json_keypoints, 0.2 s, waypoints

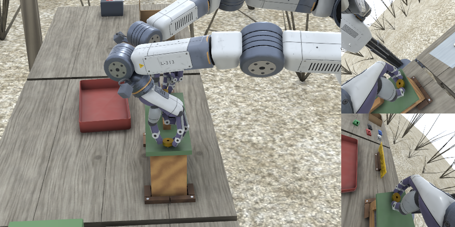R 608 -144 167, 1 0 -100, -61 -79 0, 22, tips 15 28 125, 24 65 126, 7 64 126, -10 40 66, -22 39 60. L 614 147 168, 0 0 -100, 99 -11 0, 21, tips 15 -29 124, 24 -65 126, 6 -64 126, -10 -40 66, -21 -39 60. Base. Camera 679 1350 850, -5 -89 -45, -100 7 -1
{"right": {"points": [606.6, -143.7, 286.9, 620.4, -127.8, 166.9, 595.0, -160.7, 166.8], "thumb": [15.1, 28.0, 124.8], "index": [24.0, 64.6, 125.8], "middle": [6.6, 64.5, 126.2], "ring": [-9.8, 40.3, 66.3], "little": [-21.6, 39.3, 59.6]}, "left": {"points": [613.8, 147.3, 288.0, 634.5, 144.4, 168.0, 593.6, 149.0, 167.9], "thumb": [14.7, -28.5, 124.4], "index": [24.2, -65.1, 126.3], "middle": [6.1, -64.1, 125.8], "ring": [-9.6, -40.0, 65.6], "little": [-21.0, -39.0, 59.7]}, "base": [0.0, 0.0, 0.000]}

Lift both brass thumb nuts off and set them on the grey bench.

{"right": {"points": [607.5, -144.1, 286.9, 614.2, -132.3, 166.9, 603.2, -156.4, 166.8], "thumb": [16.1, 36.0, 121.8], "index": [23.0, 60.6, 123.8], "middle": [5.6, 59.5, 123.2], "ring": [-9.8, 40.3, 64.3], "little": [-20.6, 39.3, 58.6]}, "left": {"points": [613.7, 148.1, 287.0, 627.1, 148.2, 167.0, 601.0, 145.0, 167.0], "thumb": [15.7, -34.5, 122.4], "index": [23.2, -59.1, 124.3], "middle": [6.0, -61.1, 123.8], "ring": [-9.7, -40.2, 65.2], "little": [-21.0, -39.0, 57.7]}, "base": [0.0, -0.7, -0.001]}
